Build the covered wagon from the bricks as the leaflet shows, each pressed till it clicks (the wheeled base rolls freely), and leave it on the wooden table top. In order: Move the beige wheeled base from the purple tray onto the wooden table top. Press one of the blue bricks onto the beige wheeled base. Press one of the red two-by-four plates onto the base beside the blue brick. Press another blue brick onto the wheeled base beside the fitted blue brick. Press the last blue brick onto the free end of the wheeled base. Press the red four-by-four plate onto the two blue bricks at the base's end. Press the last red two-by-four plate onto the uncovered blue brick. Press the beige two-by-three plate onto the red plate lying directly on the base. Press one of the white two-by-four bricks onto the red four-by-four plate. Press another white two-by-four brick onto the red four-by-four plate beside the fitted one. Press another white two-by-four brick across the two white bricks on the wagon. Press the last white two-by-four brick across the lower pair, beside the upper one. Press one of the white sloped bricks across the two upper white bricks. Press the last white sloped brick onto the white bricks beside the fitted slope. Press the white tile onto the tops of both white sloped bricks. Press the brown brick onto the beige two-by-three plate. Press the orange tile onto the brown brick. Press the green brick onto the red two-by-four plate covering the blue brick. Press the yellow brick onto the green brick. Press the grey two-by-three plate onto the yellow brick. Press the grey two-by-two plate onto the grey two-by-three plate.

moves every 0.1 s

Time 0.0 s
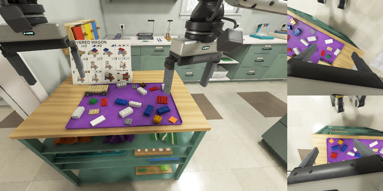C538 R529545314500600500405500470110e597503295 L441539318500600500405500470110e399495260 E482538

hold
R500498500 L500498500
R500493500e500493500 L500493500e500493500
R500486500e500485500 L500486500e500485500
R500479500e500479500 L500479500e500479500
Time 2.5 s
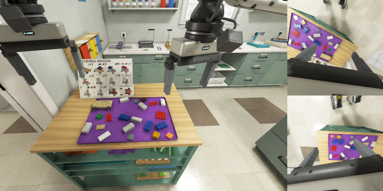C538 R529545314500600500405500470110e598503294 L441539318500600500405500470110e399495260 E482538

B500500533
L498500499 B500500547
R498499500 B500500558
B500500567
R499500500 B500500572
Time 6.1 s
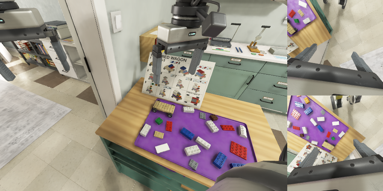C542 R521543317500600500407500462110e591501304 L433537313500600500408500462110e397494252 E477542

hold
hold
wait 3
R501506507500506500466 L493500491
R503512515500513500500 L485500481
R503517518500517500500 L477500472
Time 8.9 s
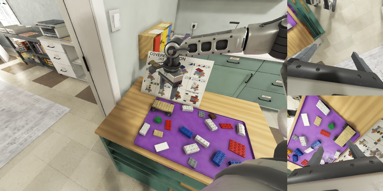C543 R528592355500600500459500591076e585517315 L399537273500600500408500461110e375507210 E476542

R503521515500519500500
R503521516501519500500
R503522516501519500500
R503522515500520500500
R503522515500520500500
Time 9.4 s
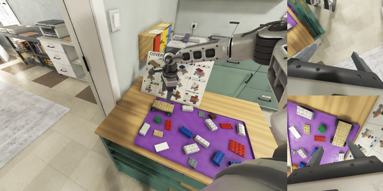C543 R530604363500600500494500600076e580522318 L399537273500600500408500461110e375507210 E476542

R503521515500519500500
R503522515501519500500
R503522515501519500500
R503523514500519500500
R502522512500517501500
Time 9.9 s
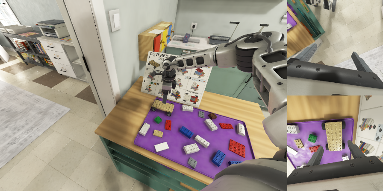C543 R532615370501600500526500596076e573529322 L399537273500600500408500461110e375507210 E476542

R501520510501513500500
R501512505501507500500
hold
hold
hold
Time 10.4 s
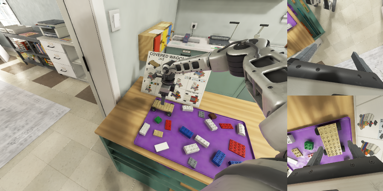C543 R532621373500600500541500591076e571532323 L399537273500600500408500461110e375507210 E476542

hold
R497513494
R495526488
R497527490
R499520497
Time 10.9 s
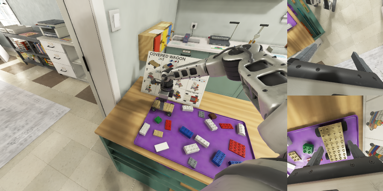C543 R531630370500600500541500591076e570536323 L399537273500600500408500461110e375507210 E476542

R500512500
R499505500
hold
hold
R501500500500500500460
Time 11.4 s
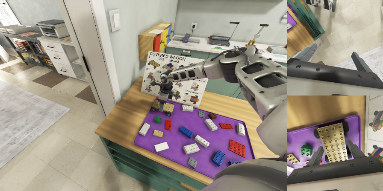C543 R531633370500600500541500591075e569538323 L399537273500600500408500461110e375507210 E476542

R501500500500500500460
R500500500500500500460
R500500500500500500490
R500498500500500500490
R500487500500500500490
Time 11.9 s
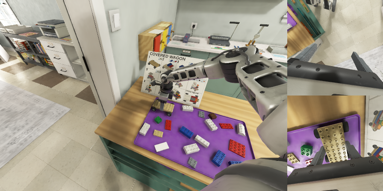C543 R531632370500600500541500591062e569538323 L399537273500600500408500461110e375507210 E476542

R497475499
R484469495500501500500
R470471490499503500500
R458482486499504500500
R453493484500504500500
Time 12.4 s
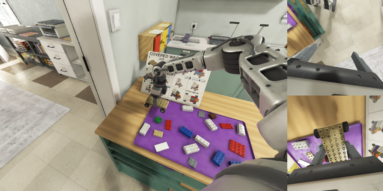C543 R520620366500600500545500589062e567531324 L399537273500600500408500461110e375507210 E476542

R451500482500504500500e467496506
R451502483500504500500
R451503483500504500500
R451504482500504500500
R451504483500504500500
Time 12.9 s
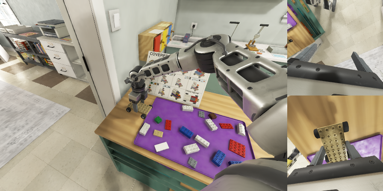C543 R491621357500600500552500586062e548531326 L399537273500600500408500461110e375507210 E476542

R452506483500504500500
R456514484500504501500
R462520487500504501500
R476524492
R490523497
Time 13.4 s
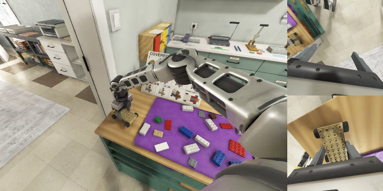C543 R472630350500600499557500582062e530539324 L399537273500600500408500461110e375507210 E476542

R499517500
R500510500
R500505500
R500504500
R501504500500500500500
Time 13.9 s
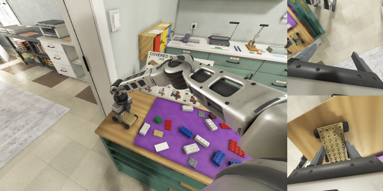C543 R472634351500600500557500582062e527543323 L399537273500600500408500461110e375507210 E476542

R501504499
hold
hold
R501502500
R500501500500500500511
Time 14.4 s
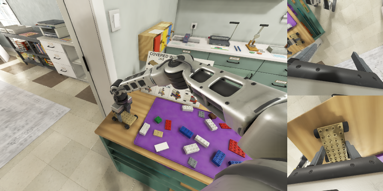C543 R471634351500600500557500582062e527543323 L399537273500600500408500461110e375507210 E476542

hold
hold
hold
R501497500
R501485500
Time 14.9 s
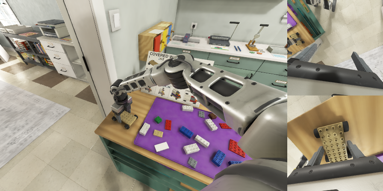C543 R472633351500600500557500582073e528543323 L399537273500600500408500461110e375507210 E476542

R504472499500500500488
R518468491500501500500
R535473483499502500500
R547485478499503500500e547471506
R551496476500503500500e548478502
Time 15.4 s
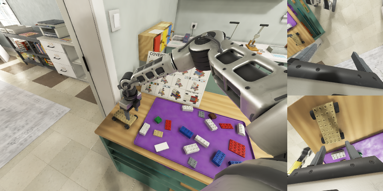C543 R487621343500600500559500581061e544529326 L399537273500600500408500461110e375507210 E476542

R552502474500503500500e551494499
R552503474499504500500e556505495
R552503475499504500500e555509491
R552504475499503499500e554511486
R551504475500503499500e554510481
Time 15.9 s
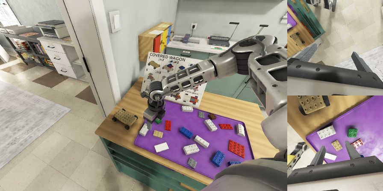C543 R514623329500600500564500577061e573530322 L399538273500600500408500461110e374507210 E476542

R551505475500503500500e555512474
R551504475500503500500e555509469
R552504475499503500500e551510463
R552504475499503499500e551507457
R552503476500504499500
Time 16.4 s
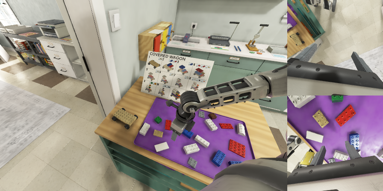C543 R542624315500600500569500573061e601535303 L399537273500600500408500461110e375507210 E476542

R552504475500504500500
R551504475500503500500
R552504475500503499500
R552504475500503499500
R551505476499504500500e517487442 Le500500500
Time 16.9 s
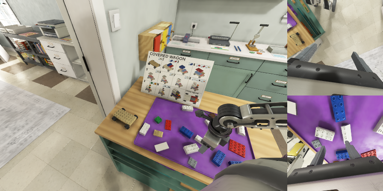C543 R569626301500600500573500569061e619533271 L399537273500600500408500461110e375507210 E476542

R548506477499504500500
R538509482500503500500
R526510488
R514507494500501499500
hold
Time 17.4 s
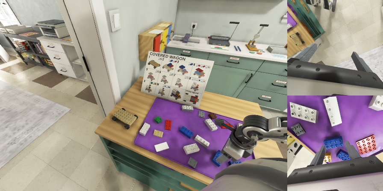C543 R584630294500600500575500566061e622527255 L399537273500600500408500461110e375507210 E476542

hold
hold
R497504499
R495508498
R496508499e499500512
R499507500e499497512
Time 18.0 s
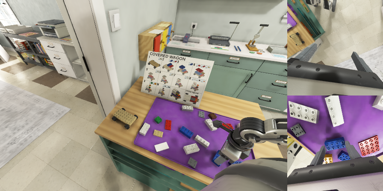C543 R583632294501600500575500566061e622528259 L399537273500600500408500461110e375507210 E476542

R500505500
R500503500
hold
R500501500500500501460
R500501500500500501460
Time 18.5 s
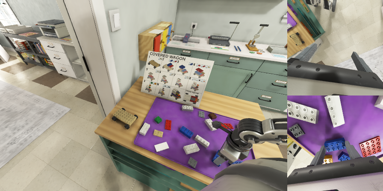C543 R583634294500600500576500566061e621527261 L399537273500600500408500461110e375507210 E476542

R500501500500500500460
R500501500500500500490
R500498500500500500490
R500487500500500500490
R497474502
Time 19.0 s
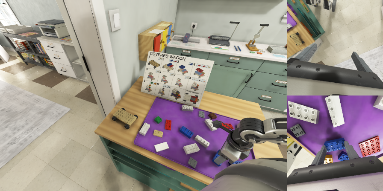C543 R583631294500600500575500566056e622526259 L399537273500600500408500461110e375507210 E476542

R484469508
R470471515500498500500
R459481521500497500500
R454492523499497500500
R451498524500497500500
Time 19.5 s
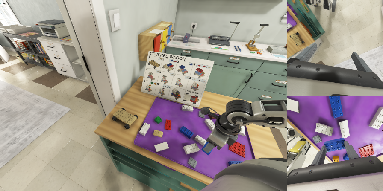C543 R569620301500600500574500568056e620529269 L399537273500600500408500461110e375507210 E476542

R451500524500497500500
R451501525500497500500
R451501524500497500500e467511555
R451500524e463508550
R451500524501497500500e461505545
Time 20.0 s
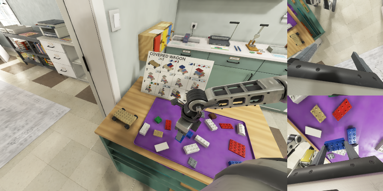C543 R541620316500600500570500572056e605537299 L399537273500600500408500461110e375507210 E476542

R451501524500497501500
R451501524500497501500
R451501524500497500500
R452500524501497500500
R451500524501497501500
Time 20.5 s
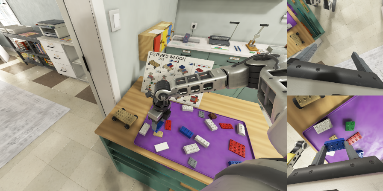C543 R515620329501600500566500575056e581540318 L399537273500600500408500461110e375507210 E476542

R451500524500497501500
R452500524500497500500
R452500524501497500500
R452501524501497500500
R452501524500497501500
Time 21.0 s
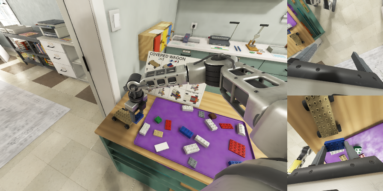C543 R489620342500600500562500579056e555544325 L399537273500600500408500461110e375507210 E476542

R457502522500497501500
R463503519501497500500
R470504516501497500500
R477505513
R486506508501499501500
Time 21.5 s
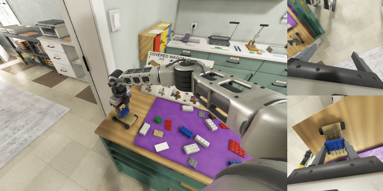C543 R470622352500600499558500582056e533547323 L399537273500600500408500461110e375507210 E476542

R493505504
R498503502
hold
R500501500
hold
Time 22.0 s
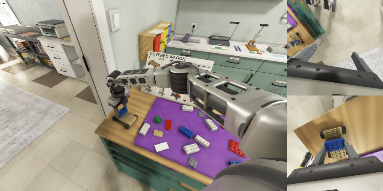C543 R468624353499600500557500582056e530548322 L399537273500600500408500461110e375507210 E476542

hold
hold
R500502500
R500504500501499500500
R499505500
R500505500
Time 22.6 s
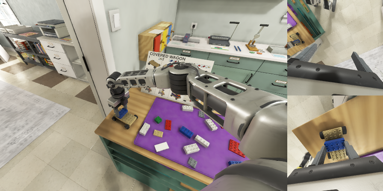C543 R468625353500600501556499583056e530549322 L399537273500600500408500461110e375507210 E476542

R501507499
R502511498499501499500
R503516497
R503520496
R503521496499500499500
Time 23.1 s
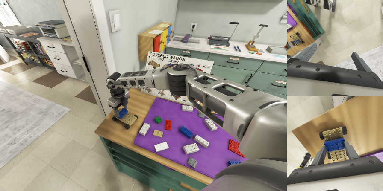C542 R468626354499600500557500582056e529550322 L399537273500600500408500461110e374507211 E476542

hold
hold
hold
R504521495
hold
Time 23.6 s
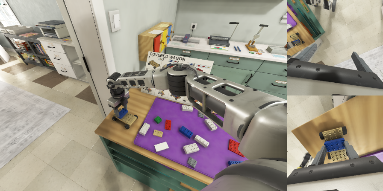C542 R468626354500600500557500582056e529550322 L399537273500600500408500461110e374507211 E476542

hold
hold
R503521496497500500500
R503521496495500501500
R502519497496500502500
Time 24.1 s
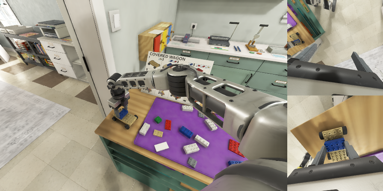C542 R468627353500600500557500582056e529550322 L399537273500600500408500461110e374507211 E476542

R500502501500500500500
hold
hold
hold
hold
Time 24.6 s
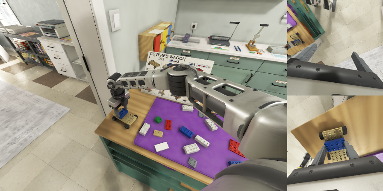C543 R468627353500600500557500582056e529550322 L399537273500600500408500461110e375507210 E476542

hold
hold
R501502500501499500511 L500501500
hold
R502499500
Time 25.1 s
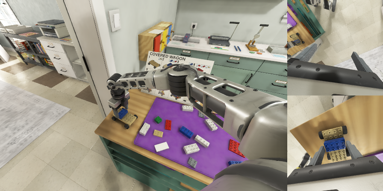C543 R468627353500600501556500583067e530550322 L399537273500600500408500461110e375507210 E476542

R505486499
R511476498500499500494
R529479495500496500500
R546489491499494499500
R555499490499492500500
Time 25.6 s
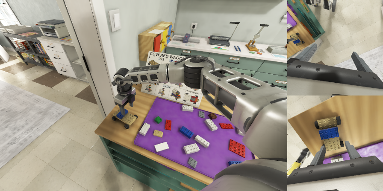C543 R480619351500600501552499585061e545544325 L399537273500600500408500461110e375507210 E476542

R556506489499492500500
R557509488500492500500
R556509488499492499500
R556509488499492499500
R556510489499492500500
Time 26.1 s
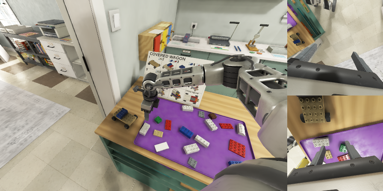C543 R510623344500600500539500592061e573543321 L399537273500600500408500461110e375507210 E476542

R555510489500492500500
R551511489500492499500
R540513492499493499500
R528513495499495500500
R514508497
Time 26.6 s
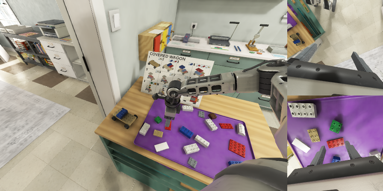C543 R533629339500600500526500596061e592542311 L399537273500600500408500461110e375507210 E476542

R504503499500499500500
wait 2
R500500500
hold
R500501500
R500508500
